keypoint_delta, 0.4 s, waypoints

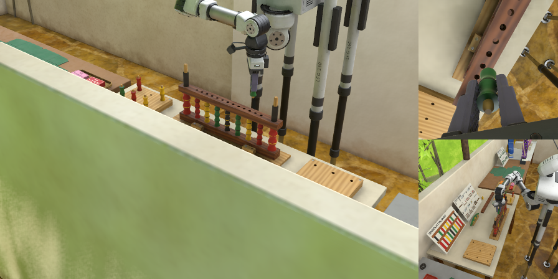R 156 868 1598, 0 100 0, -2 0 100, 20. Base. Camera 1139, 0 57 82, 100 0 0

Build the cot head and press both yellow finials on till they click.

R510518488500500518501500481 B500500500
